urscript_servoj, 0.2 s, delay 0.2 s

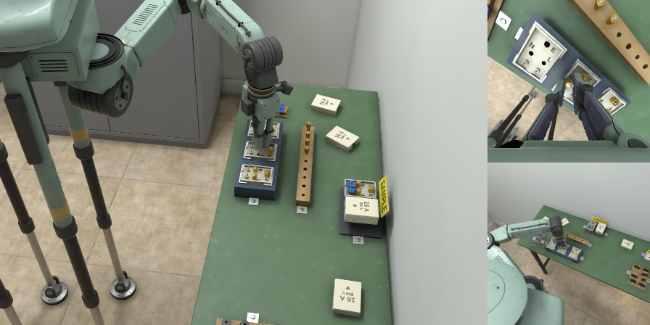R joints -66 102 81 129 -105 -89 87, 589 -1 70, 0 0 -100, 50 -87 0, 14. Torso joints 611. Base. Camera 502 -1036 993, 3 72 -70, 100 -4 1
servoj([-1.1581, 1.7876, 1.4122, 2.2513, -1.8401, -1.5543, 1.5129])
rq_move(225)
set_torso([0.611])
set_base([0.000, 0.000, 0.0000])

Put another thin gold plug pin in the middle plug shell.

servoj([-1.0671, 1.8206, 1.4211, 2.0683, -1.8625, -1.5777, 1.5263])
rq_move(217)
